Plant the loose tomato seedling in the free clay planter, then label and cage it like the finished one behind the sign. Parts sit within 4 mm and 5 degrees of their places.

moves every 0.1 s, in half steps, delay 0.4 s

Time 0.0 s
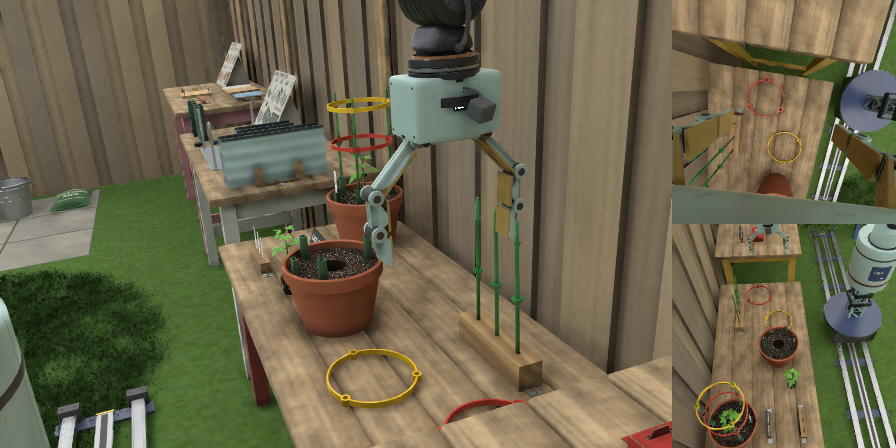C520 R532584444500600500406500467176e469402421

hold
B504500500
B514500500
B527500500
B540499500
B550499500
B557500500
B560499500
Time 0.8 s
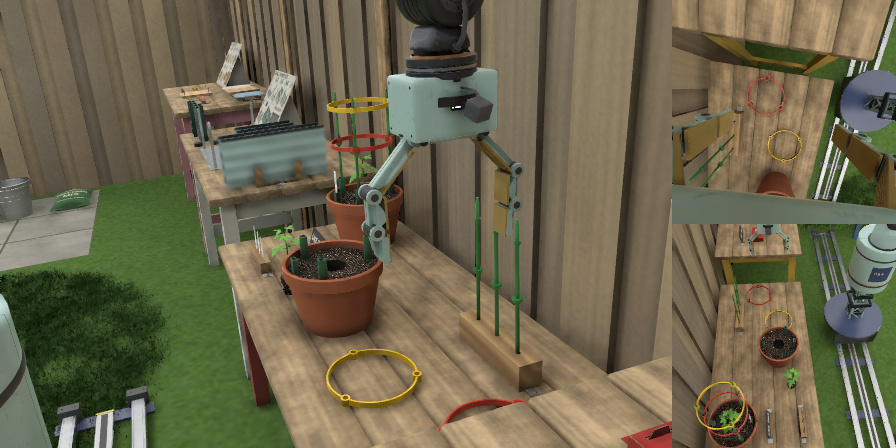C520 R531584447500600500406500467176e469402423

B558499499
B553500499
B545499500
B534499500
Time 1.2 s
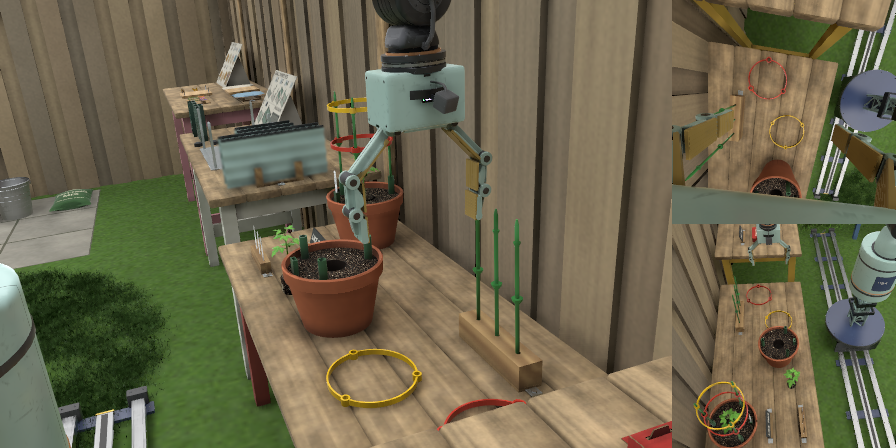C520 R524584467500600500406500467176e462402441

B520500500
hold
hold
hold
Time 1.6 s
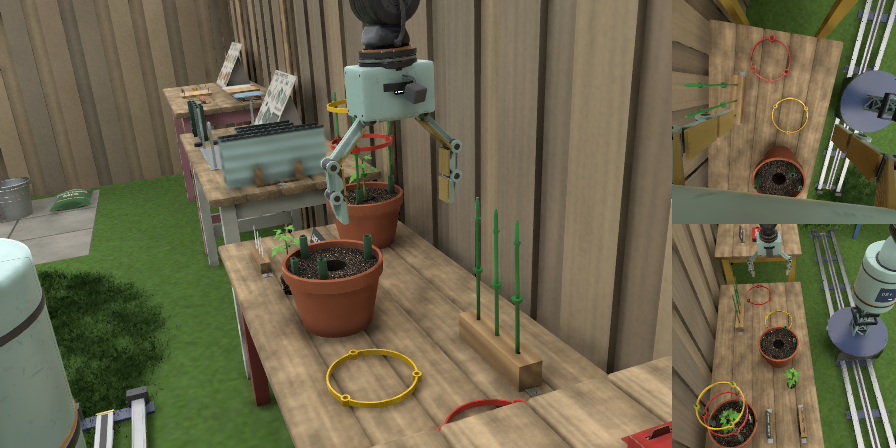C520 R518584488500600500406500467176e455402463

hold
hold
hold
R475510516505514497486
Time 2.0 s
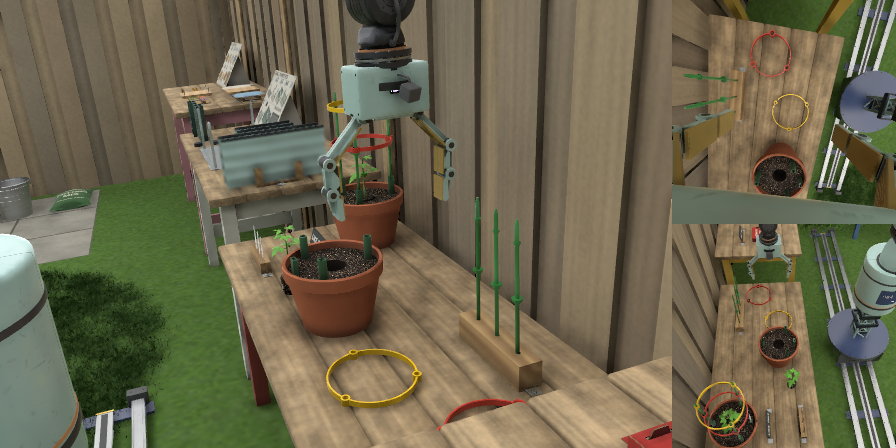C520 R517584490500600500406500467176e453402468

R450520532507526496478
R433526544508534494500
R432528548510536494476
R427528549510536494500
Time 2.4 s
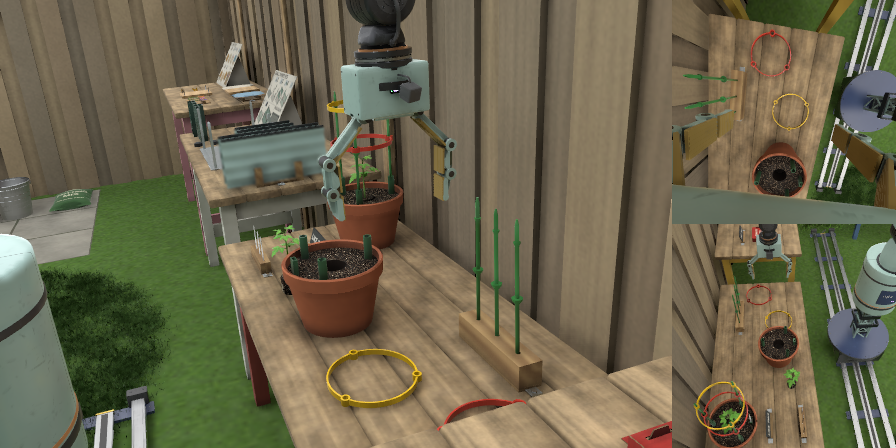C520 R517584491500600500405500468176e454402467

R423528550510536494495
R422532554510536494500
R420534553510536494494
R416536559508536494500
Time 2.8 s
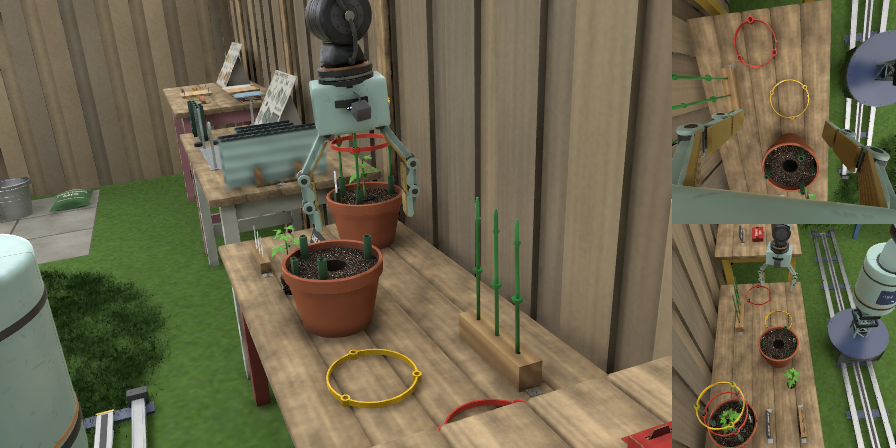C520 R503590500506600506400506493148e449400473

R415534563506534493495
R419532565504532491500
R422532568506530491495
R427534566507526489500
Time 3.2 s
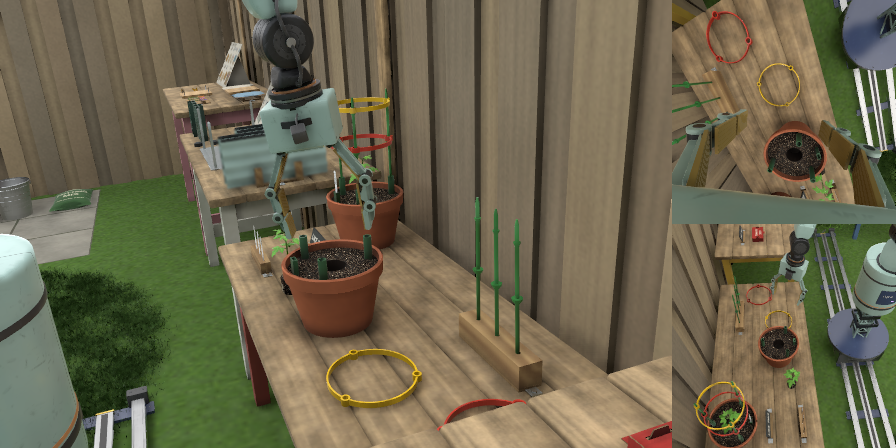C520 R486597511514599509403512521137e444401483

R432536563507522489500
R433536559507520487496
R435536557508518486500
R437536558506516485495
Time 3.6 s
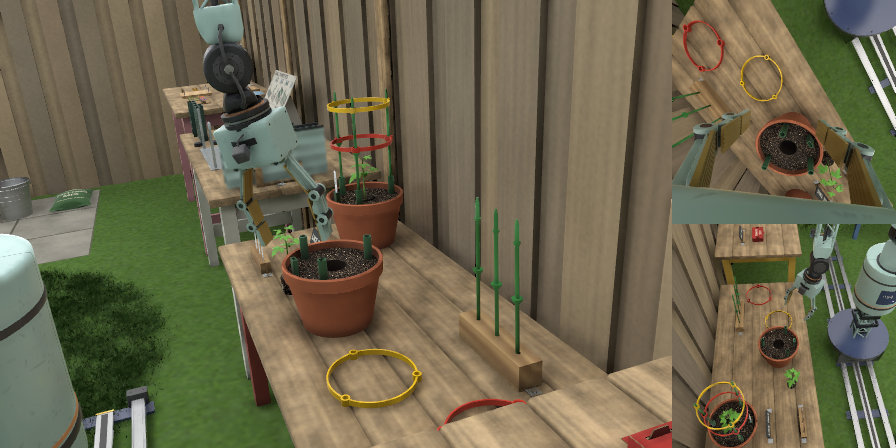C520 R469605524524597508412518543127e437405503

R439536558508512484500
R443538559509512482500
R443538561511512480495
R444540564512510478500
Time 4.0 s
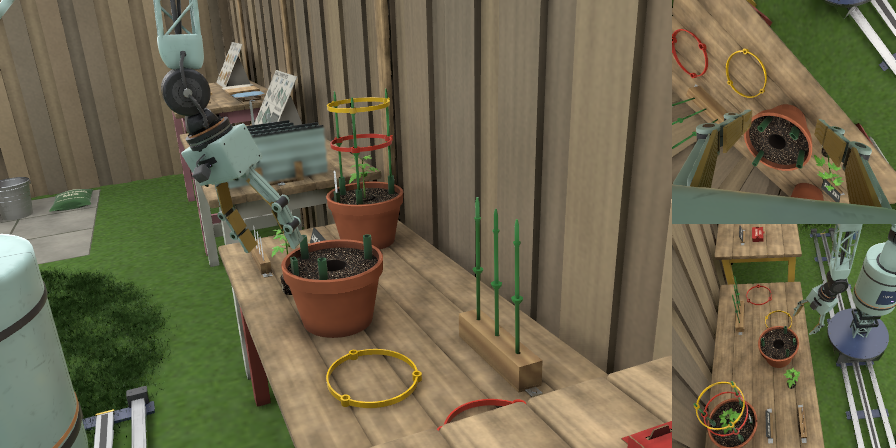C520 R455612536536593508422525557120e426414526

R445542566514510477494
R447546569519508476500
R448548571521508475495
R454548573524508473500
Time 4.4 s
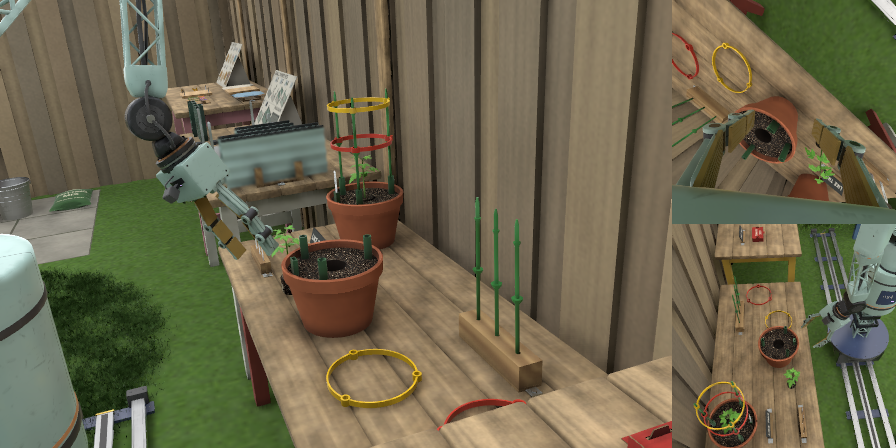C520 R443620549549587509432531566113e408427549

R458548574526508472496
R465548571530508473500
R472546569531508475495
R481546565533506478500
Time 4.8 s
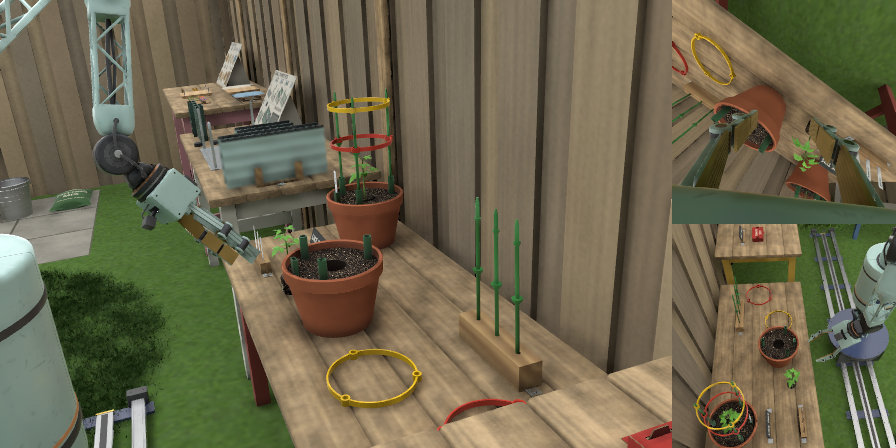C520 R432630564564575516443533575102e385448571

R488544563535506478494
R497542557534508480500
R505540553534508482493
R521536547533510484500
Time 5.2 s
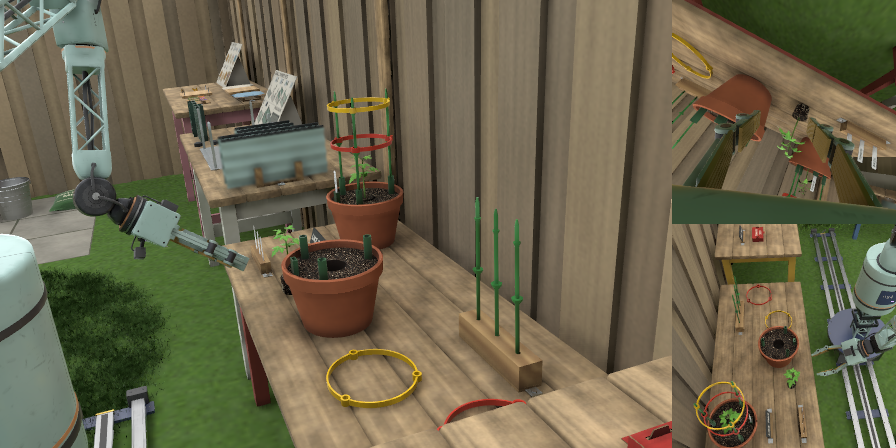C520 R425640579578558524454526585093e362473585

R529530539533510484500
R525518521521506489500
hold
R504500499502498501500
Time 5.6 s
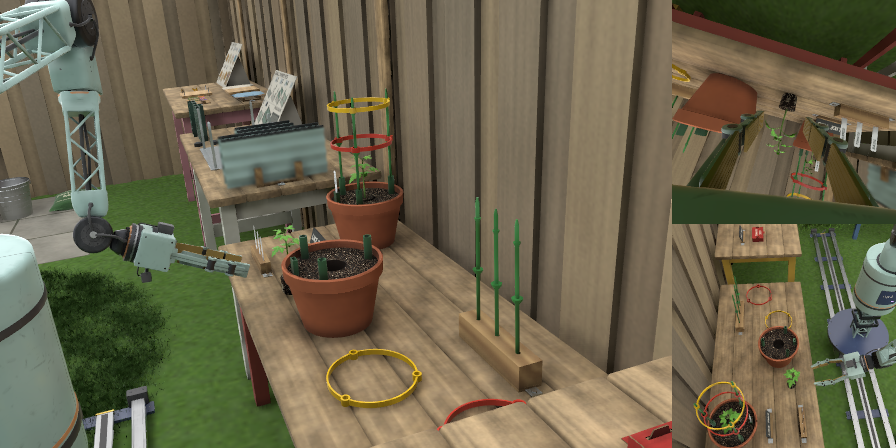C520 R424648591587540529464510593080e351496592

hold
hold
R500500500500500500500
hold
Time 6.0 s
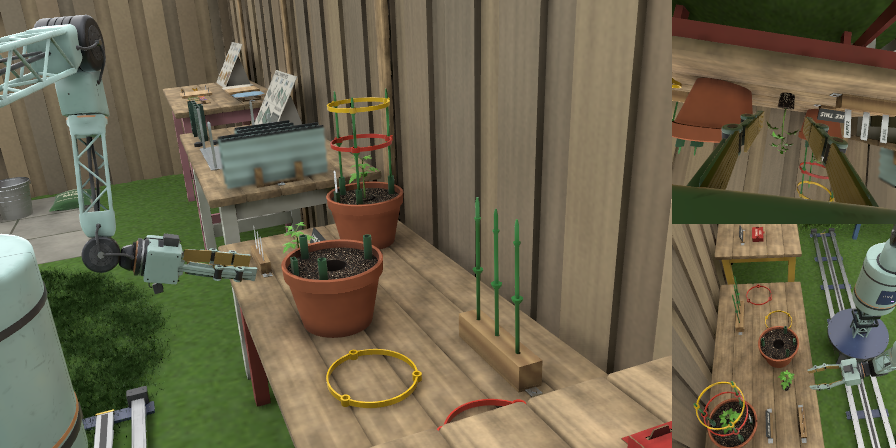C520 R428651595590531530469500595080e351510593

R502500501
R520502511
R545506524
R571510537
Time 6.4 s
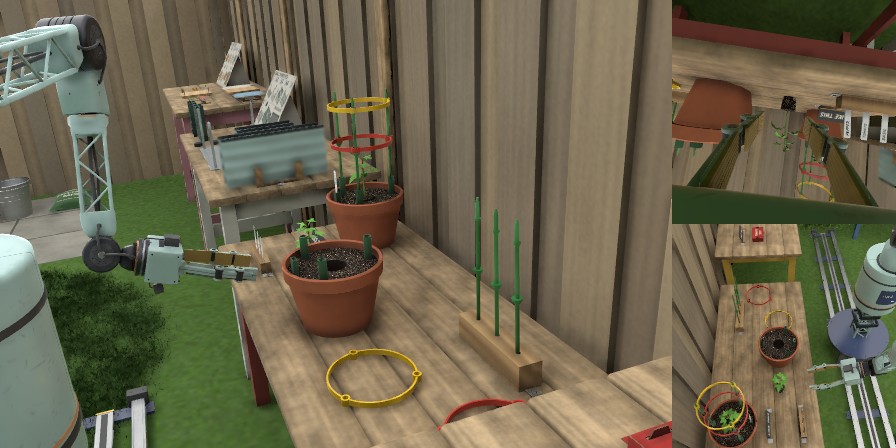C520 R428652595590531530468500595080e352510593

R581510544
R583512545
R581512540502498501497
R570514531
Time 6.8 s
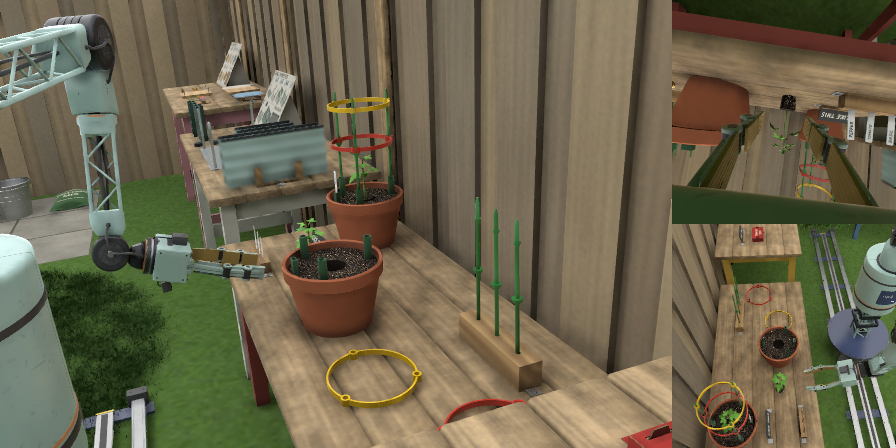C520 R434653598590531529469500595080e357510593

R562514525500496500496
R557516521
R557518519502498501497
R553518518
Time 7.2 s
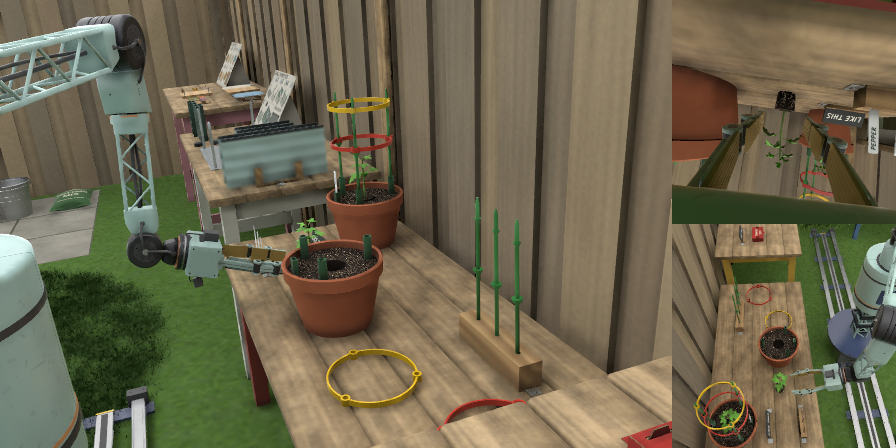C520 R451655607591531529470500595077e374511592

R547518517
R532512511
hold
hold
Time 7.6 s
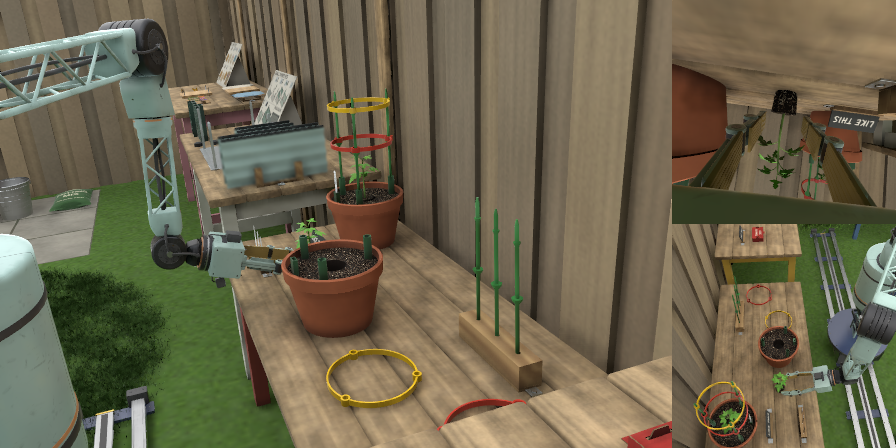C520 R464659611591530529470500595072e386514591

R498498499499498502500
R500500500
R500500500500500500478
hold
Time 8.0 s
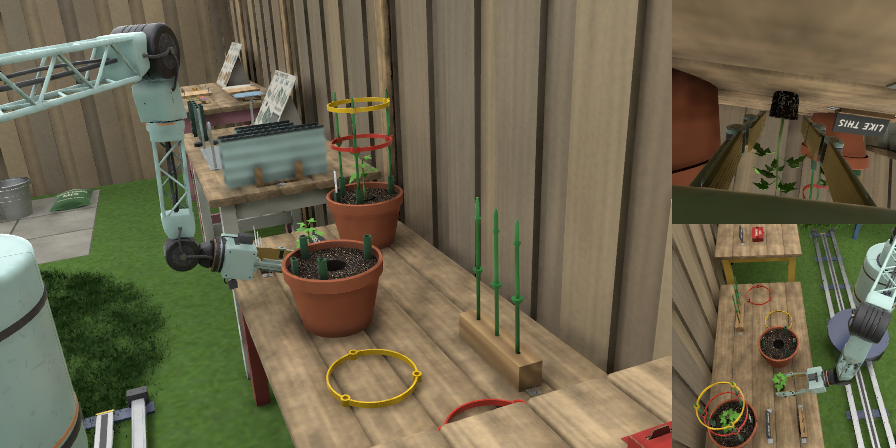C520 R469661613591530529469500595072e393517589

hold
hold
hold
hold
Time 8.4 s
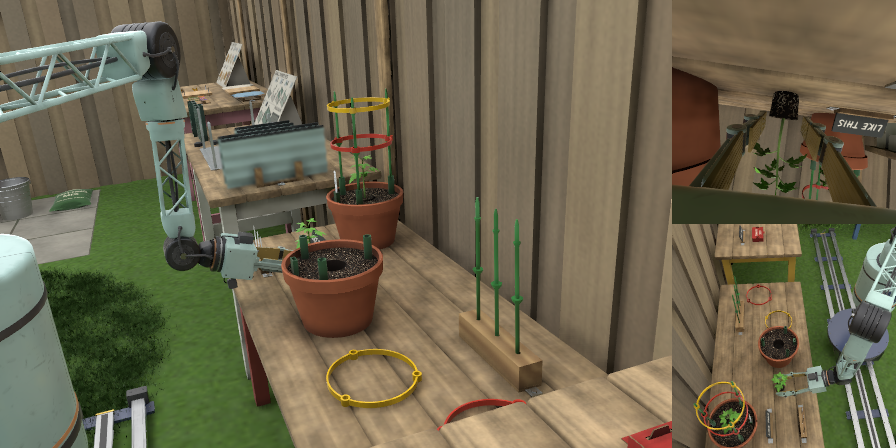C520 R469661613590531530469500595065e393516589

R500470500
R502436499
R505406495
R509396488
R514390477
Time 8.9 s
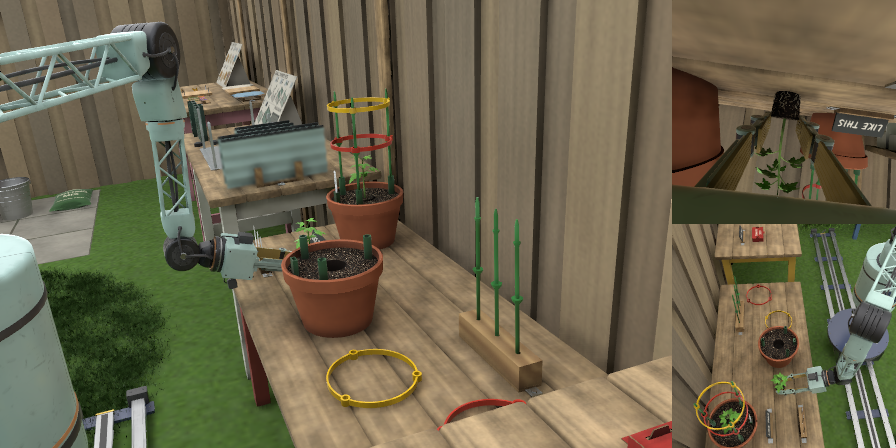C520 R469661613590531530469500595050e393517589

R518392470
R524400457
R525408445
R529424427
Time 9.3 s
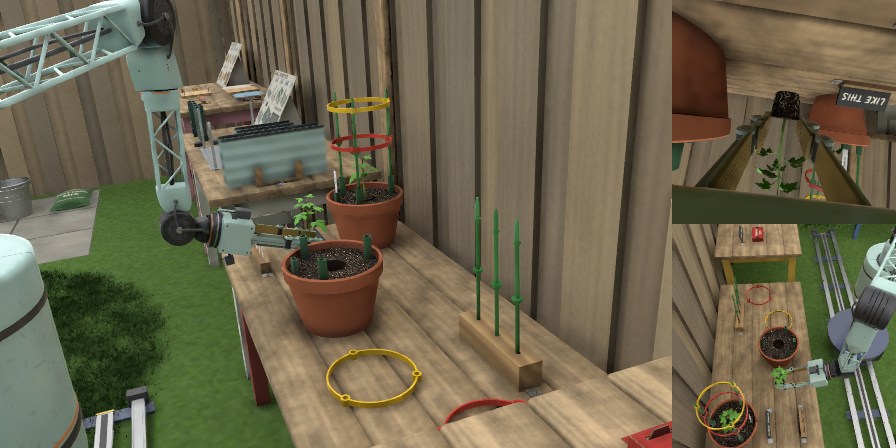C520 R470641611590531531468500595050e394499587

R531440413
R532460401
R530476394
R527494389
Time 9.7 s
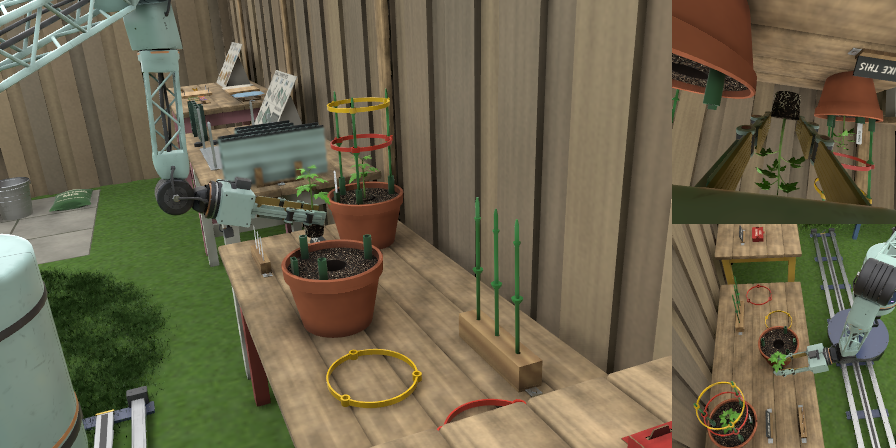C520 R475620601590532531468500595050e399477580

R525502391
R519508406
R514508425
R507506458
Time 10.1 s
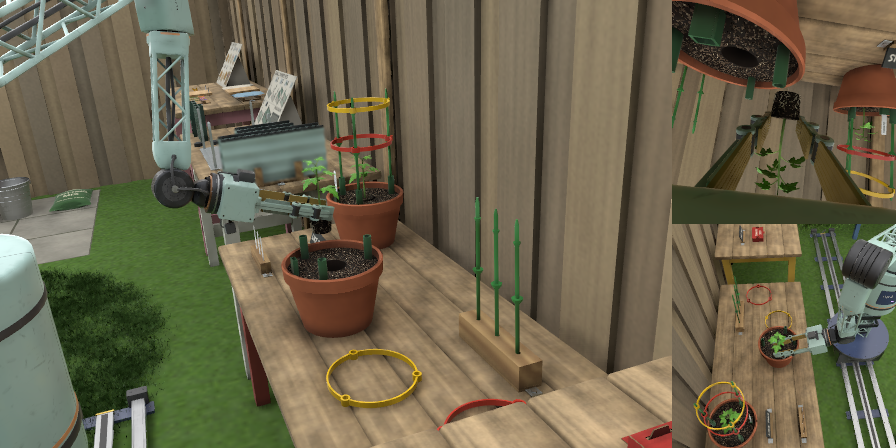C520 R481612580589532531467499595050e411469573

hold
R500502500
hold
hold
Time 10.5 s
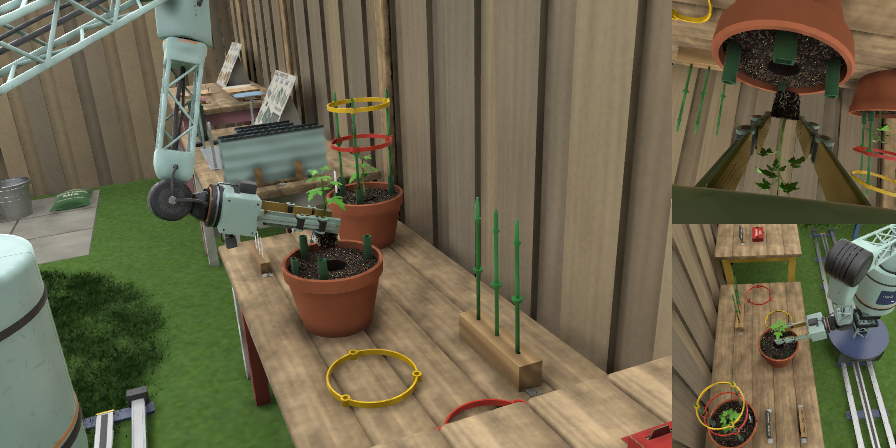C520 R484614562590532531468499595050e424474569

hold
hold
hold
R501500498
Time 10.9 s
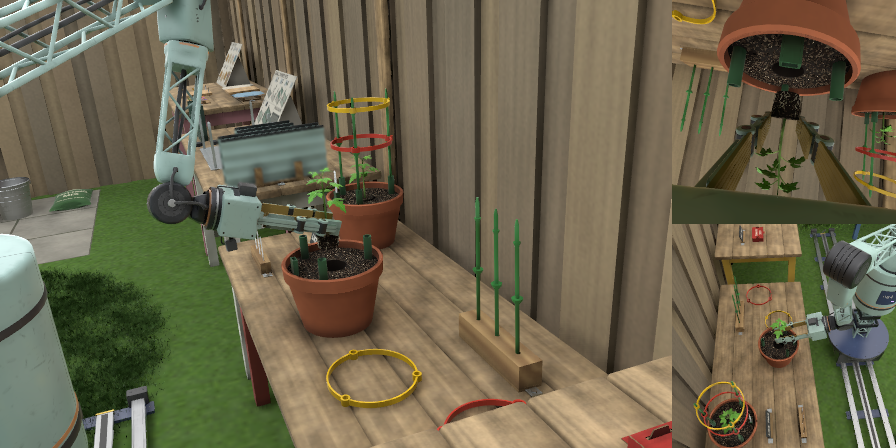C520 R484614562590531530468500595050e425476569

hold
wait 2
R501520496500498500500
R502544492
R503560495
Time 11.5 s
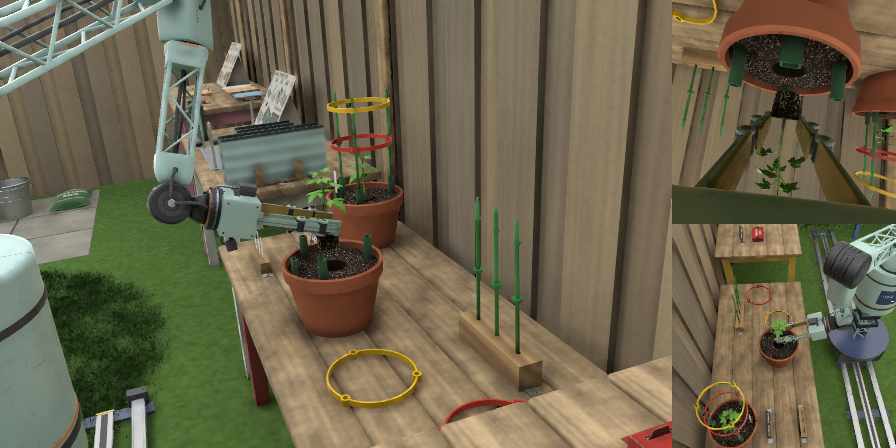C520 R484614561590531530469500595050e425476569

R501562498
R500554500
R499546498
R498538499
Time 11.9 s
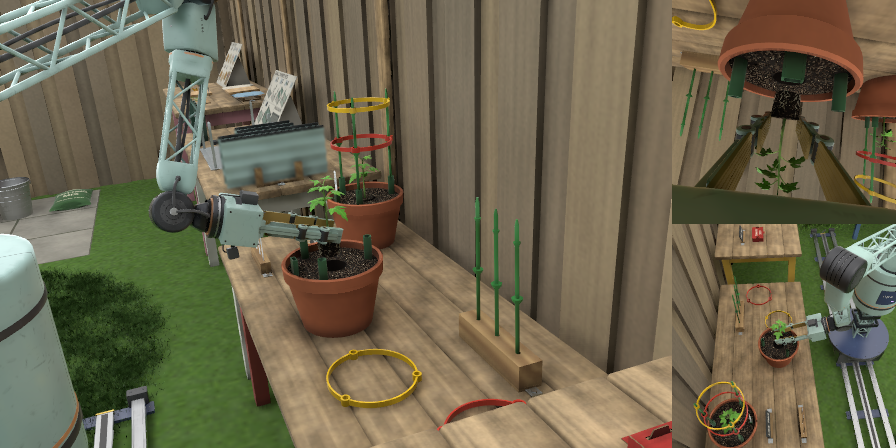C520 R485620560590531530468500595050e427481570

R500534500
R500518500
hold
hold
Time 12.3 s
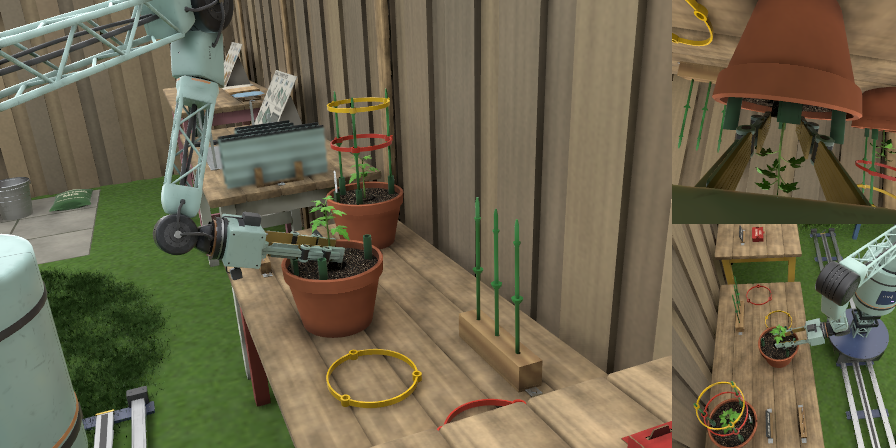C520 R485631560590530530468500595050e428494573

R500500500
R500500500500500500511
hold
hold
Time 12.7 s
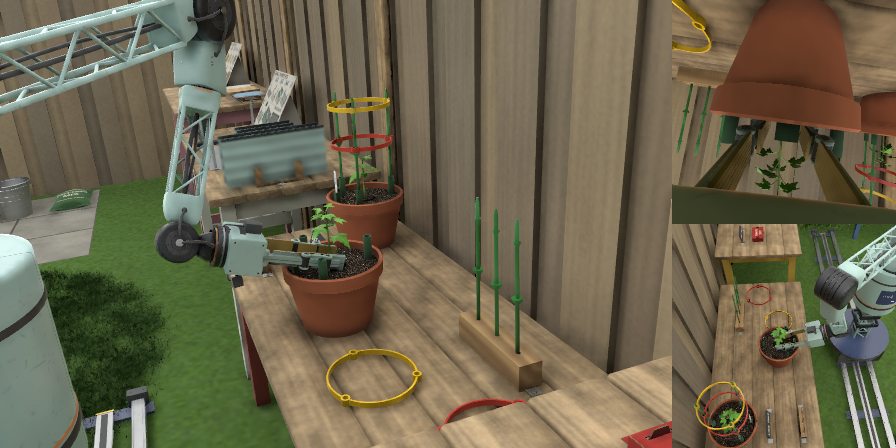C520 R485634560590531531468500595050e429499574

hold
hold
hold
R470490490
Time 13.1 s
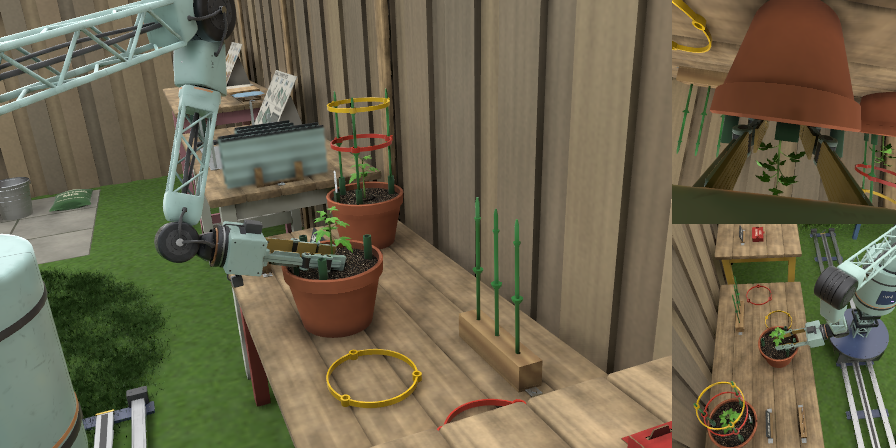C520 R485634560590531531468500595061e429499574

R437480479
R411470470
R405468467500500500496
R400466472498500501500
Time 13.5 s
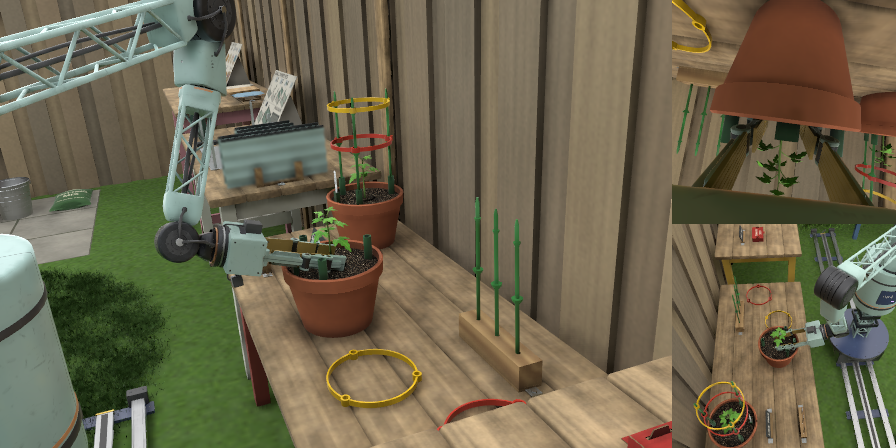C520 R484634560590531531468500595062e429499574

R406468479499502504492
R421476500500504516500
R438484523503504530500
R450492541505504536500
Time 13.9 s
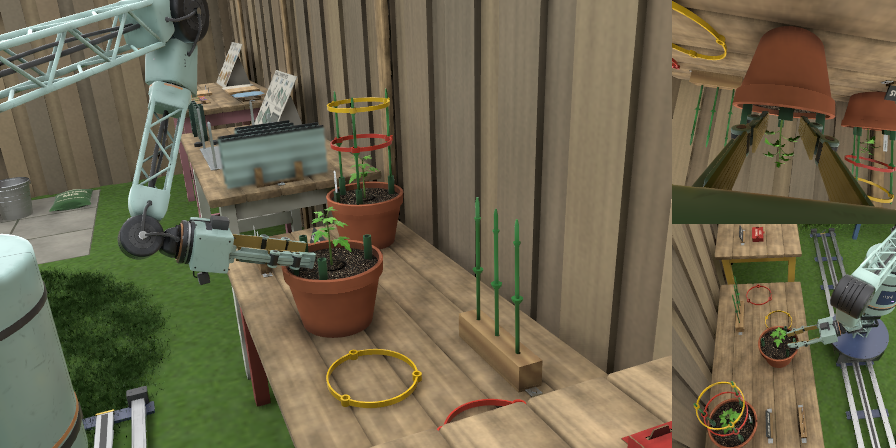C520 R466628554589532532466499594061e414498580

R453498552506504539495
R461502560508506541500
R466502566509506544500
R469504570507504543500
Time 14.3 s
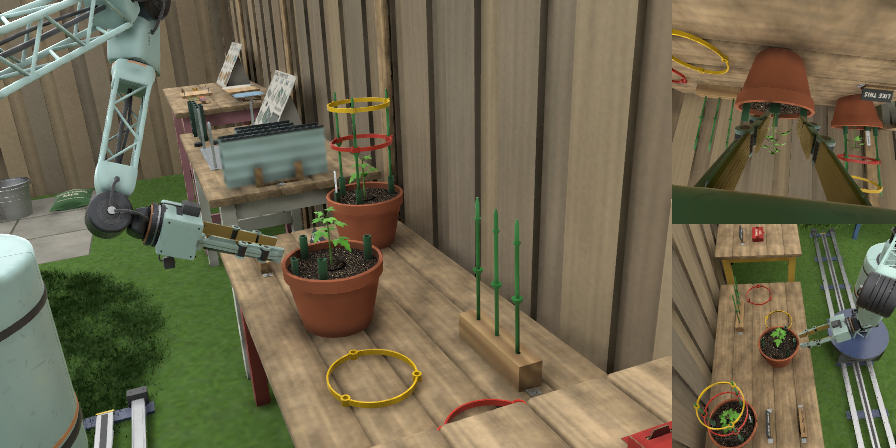C520 R450623556584544532468493594054e394486584

R472506573507502545496
R473508578505500545500
R476508583502500546500
R475508588500496546500
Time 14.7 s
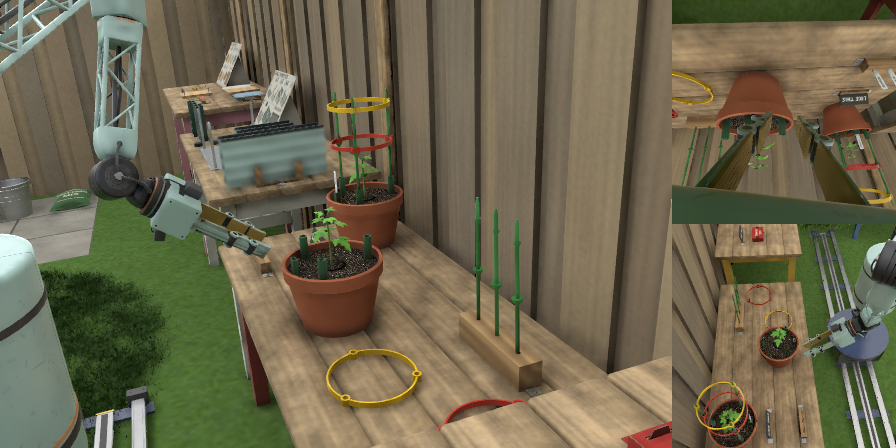C520 R442624568572562532476479595049e390462577

R478510593498494545496
R477512597497492545500
R479512602493488544500
R482512607489484543500
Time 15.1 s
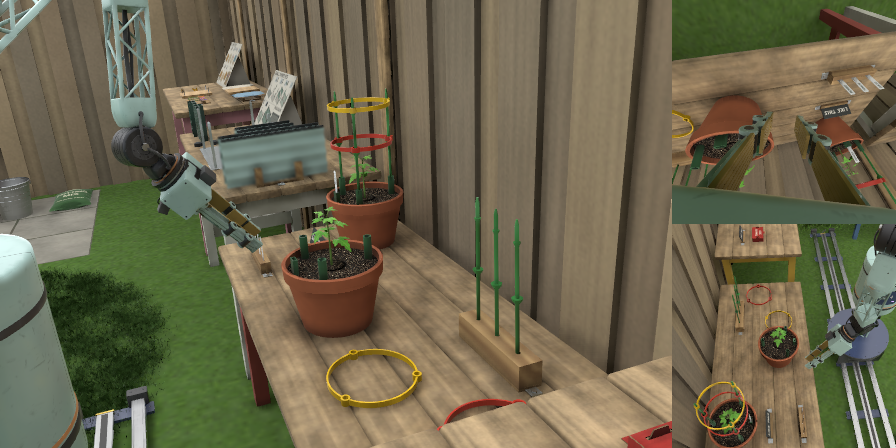C520 R437626585553579533485471594045e394444566

R484512608486484538495
R489506580489486526500
R499502549494492515500
R501494542496494507500
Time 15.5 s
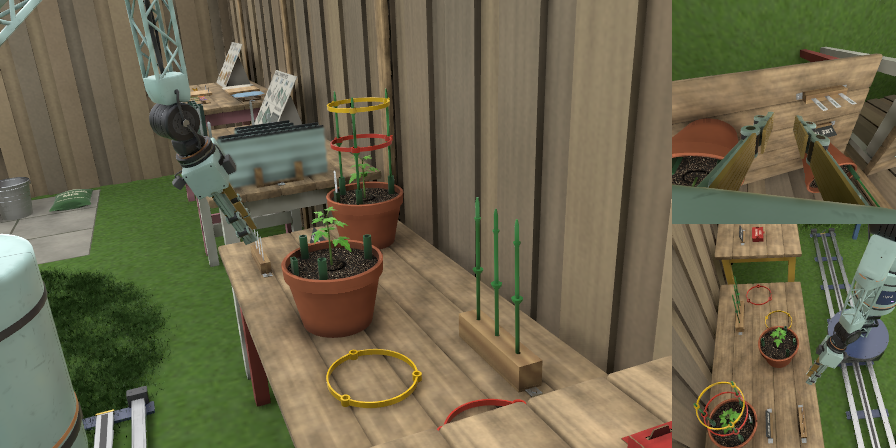C520 R431630606527591530488472595041e400436560

R496494548495492505500
R493500544493494504500
R495504536495494505500
R493506535494494507497
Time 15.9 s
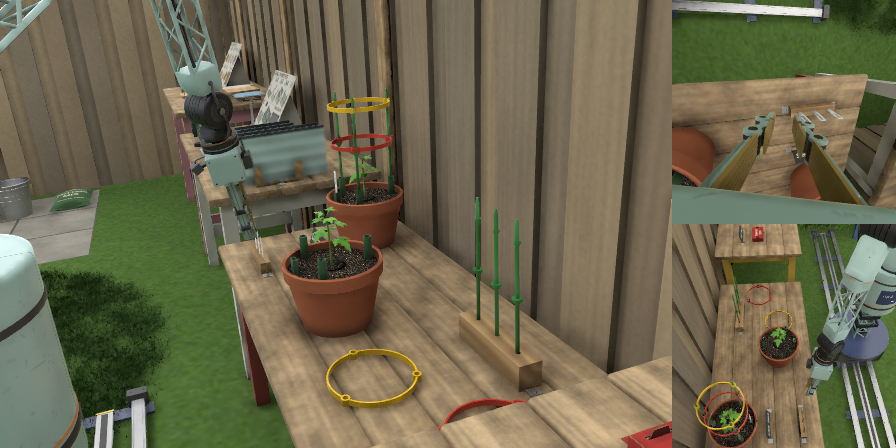C520 R430632618510597524485478596036e406440560

R492508556488488507500
R493514583481482508493
R495518592478482505500
R497514584479484501500
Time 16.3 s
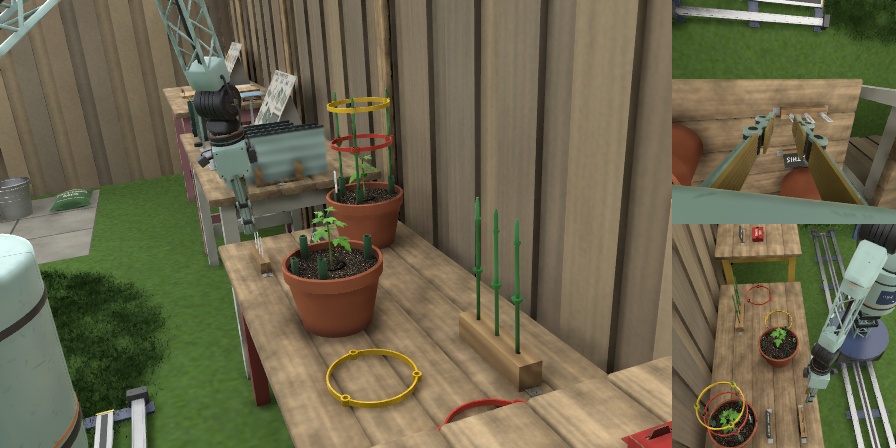C520 R429632627505598519481483597036e405443562

R499508560486488498500
R501506527
hold
hold
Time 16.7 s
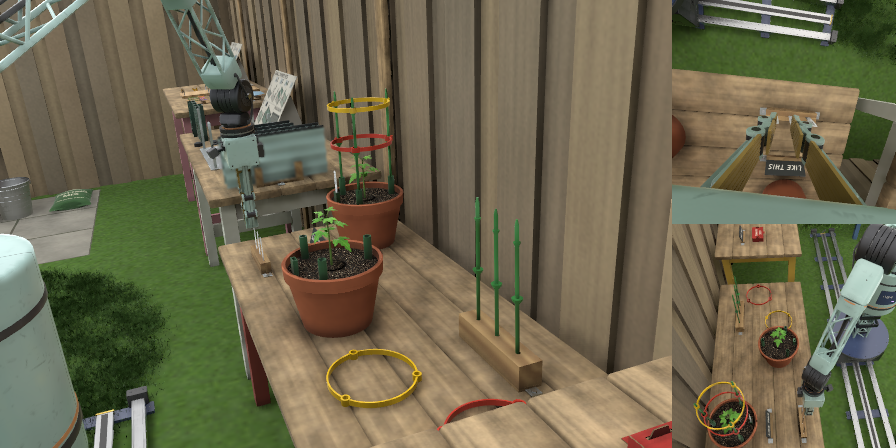C520 R428635643499600504470496595028e404455569

R500504500
R501524498
R500544500
R500556500
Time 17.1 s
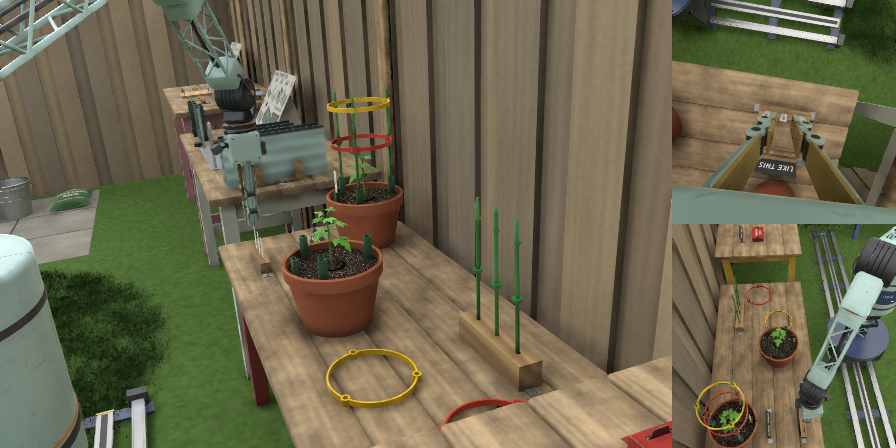C520 R428636649500600499466501594028e402464574

R500548500
R500528500
hold
hold
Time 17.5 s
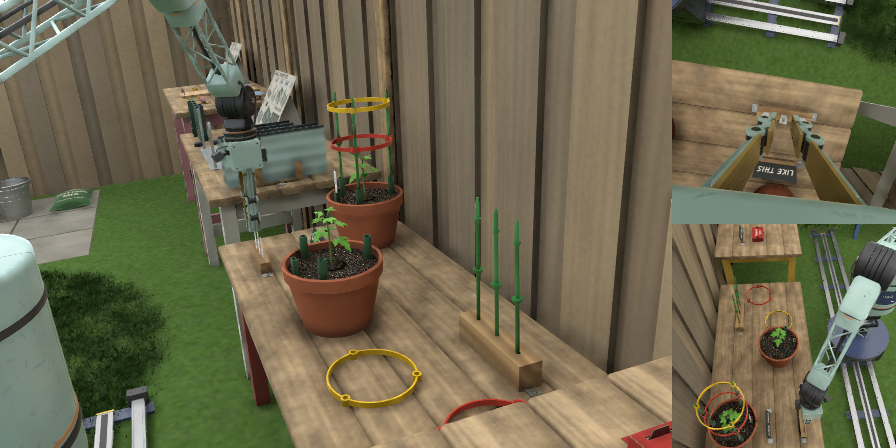C520 R428642649500600500467500594028e403467575

R500498500500500500485
hold
hold
hold
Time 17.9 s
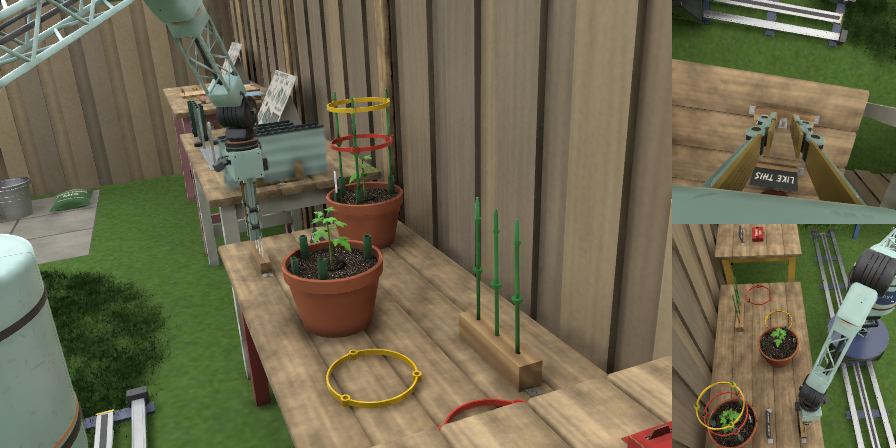C520 R428647649500600500467500594028e403472577

hold
hold
R500472500500500500497
R500442500
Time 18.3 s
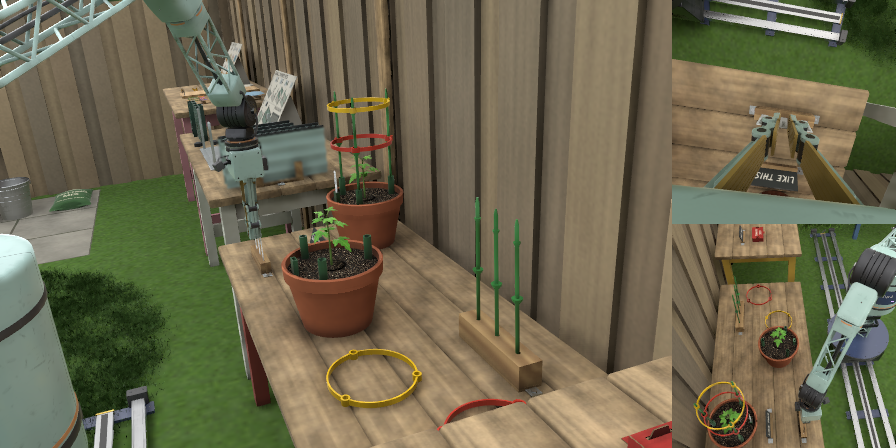C520 R428647649500600500467500594016e403472577

R501416498
R502414492
R508406479
R516402463
R523412442
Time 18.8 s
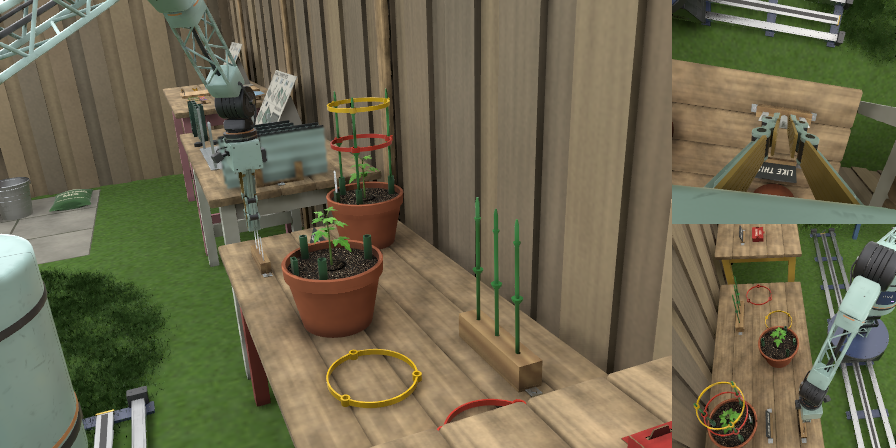C520 R428639649500600500467500594016e403467575

R528424427
R533438414
R535448408
R536458402
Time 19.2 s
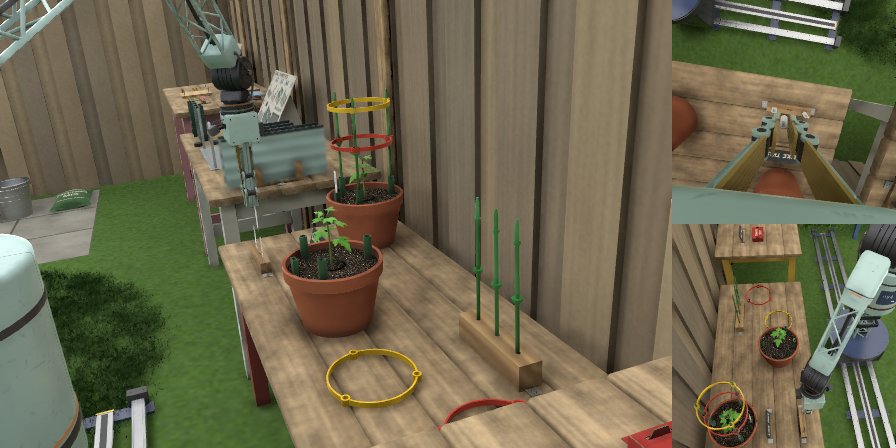C520 R430619643500600501467499594016e402451568

R535464400
R538472396496502501500
R538476394
R538482394
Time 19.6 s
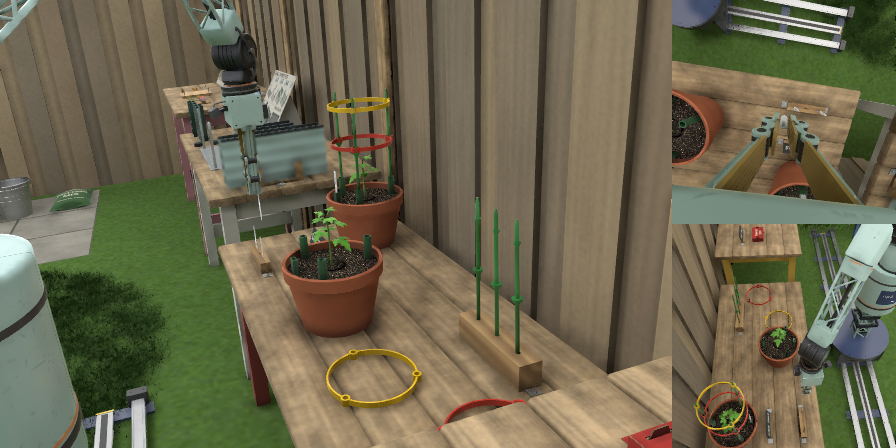C520 R437606625500600502467498594016e406433555

R538486394
R538492394
R541496393
R541498393
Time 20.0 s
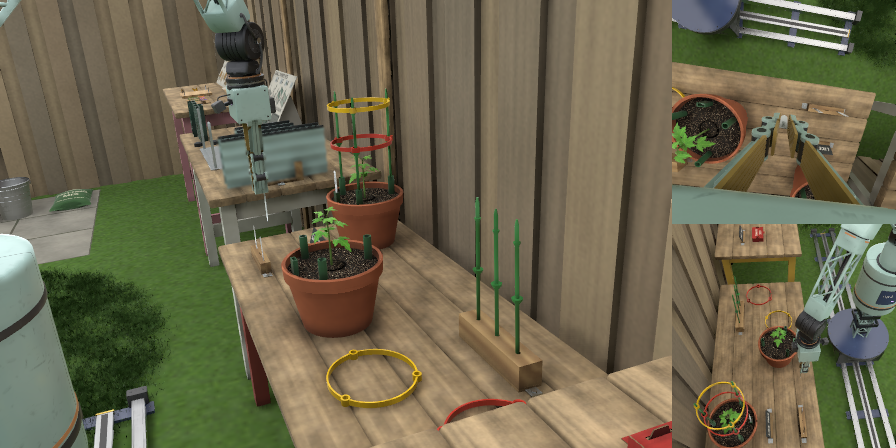C520 R444600604500600502467498595016e411421542

R541502393
R540506395
R539510399
R536512410
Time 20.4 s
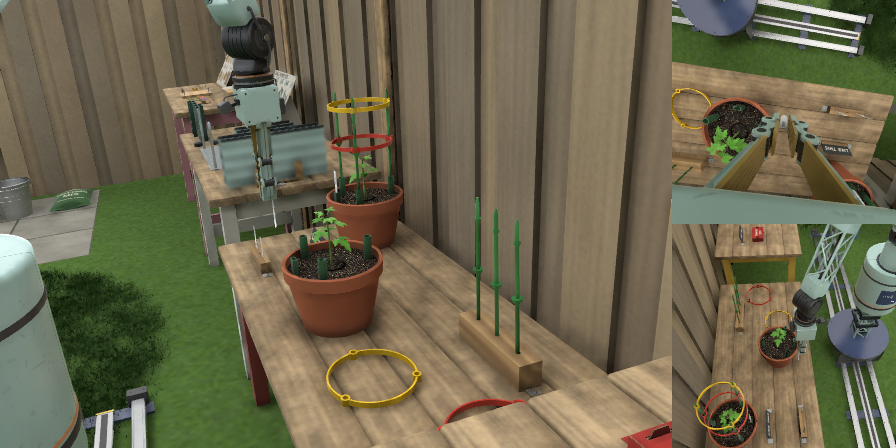C520 R452598581500600502467498594016e418413530

R528512427
R516508457
R506504485
hold
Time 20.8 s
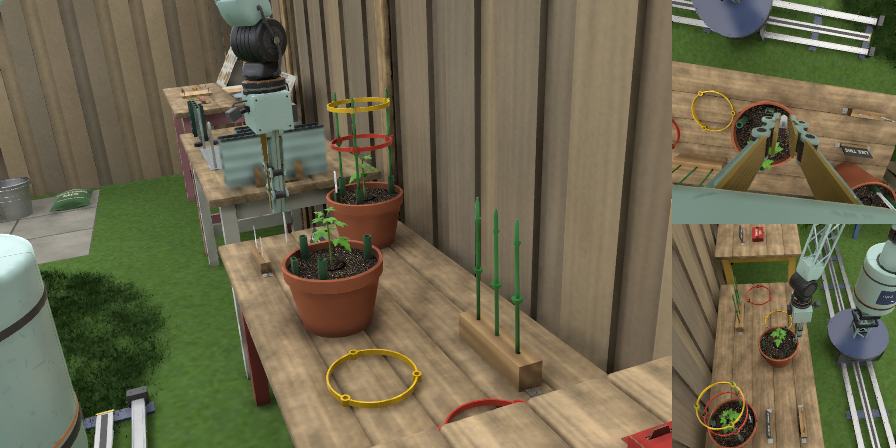C520 R460599560499600502467498595016e426409520

hold
hold
R501514498
R502526499
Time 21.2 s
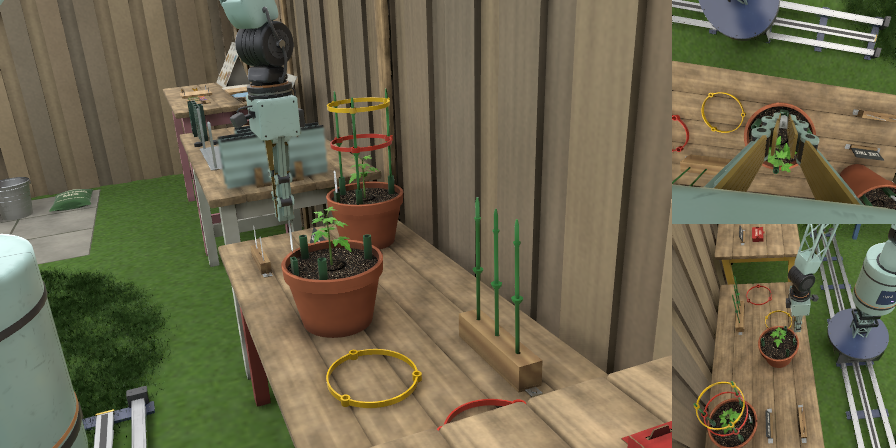C520 R463601552500600501467499595016e430409515

R502536501
R500536500
R500540500
R500544500
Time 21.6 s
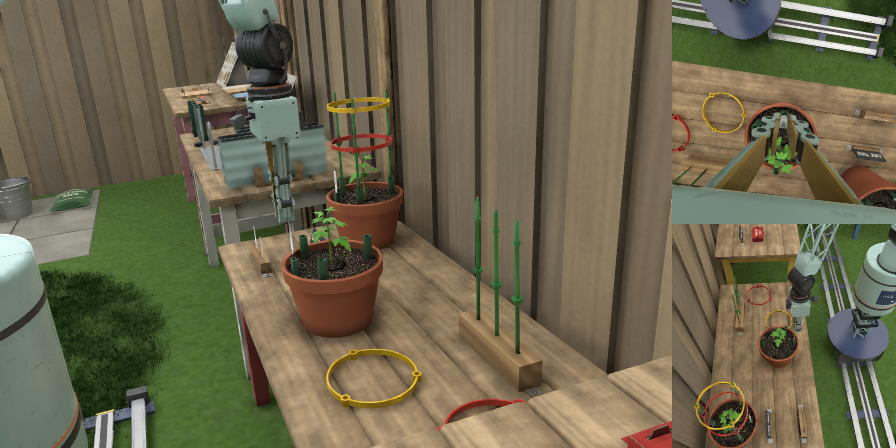C520 R463602552500600500467500595016e431409516

R499530502
hold
R501498498500500500506
R501500498
